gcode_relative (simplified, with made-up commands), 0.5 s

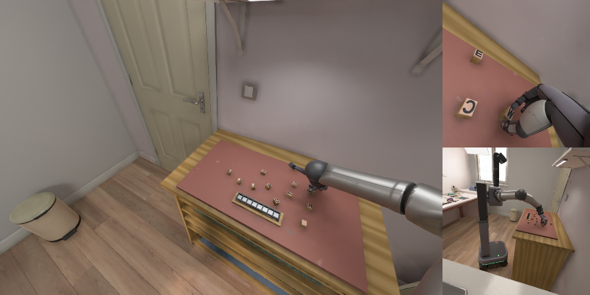R 516 -384 895, 0 0 -100, 46 -89 0, 15, tips 12 19 104, 13 57 105, 5 37 62, -8 34 55. Base. Head 0 40. Camera 136 -2 1442, 76 0 -64, 0 -100 0

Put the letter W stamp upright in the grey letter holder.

G91 G1 X-0.1 Y-0.5 Z-0.9 A0.0 B0.0 C0.0 S7.2
M100 (thumb) 0.0 3.0 -0.4
M100 (index) 0.1 -5.6 -0.3
M100 (middle) 1.1 0.0 -0.1
